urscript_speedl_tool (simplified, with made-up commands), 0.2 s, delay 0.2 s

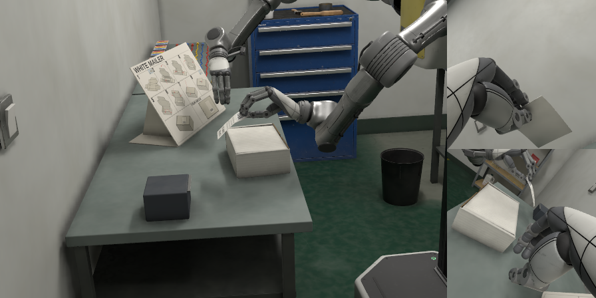R -29 566 1970, 0 97 -25, -1 -25 -97, 24, tips 15 31 134, 24 71 136, 6 71 136, -11 71 132. L 29 513 1644, -93 36 -6, 36 93 2, 0, tips 18 -44 133, 24 -56 135, 7 -58 135, -11 -56 130. Base. Camera 1580, -2 35 94, 100 6 0

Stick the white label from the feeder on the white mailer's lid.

right: speedl(in_tool([0.053, 0.208, 0.004, 0.18, 0.02, -0.09]), a=5)
right: rq_move(197)
right: set_thumb([0.000, 0.000, 0.000])
right: set_index([0.000, 0.000, 0.000])
right: set_middle([0.000, 0.000, 0.000])
right: set_ring([0.000, 0.000, 0.000])
left: speedl(in_tool([0.202, 0.026, -0.082, 0.13, -0.12, -0.05]), a=5)
left: rq_move(255)
left: set_thumb([0.000, 0.000, 0.000])
left: set_index([0.000, 0.000, 0.000])
left: set_middle([0.000, 0.000, 0.000])
left: set_ring([0.000, 0.000, 0.000])
set_base([0.000, 0.000, 0.00])
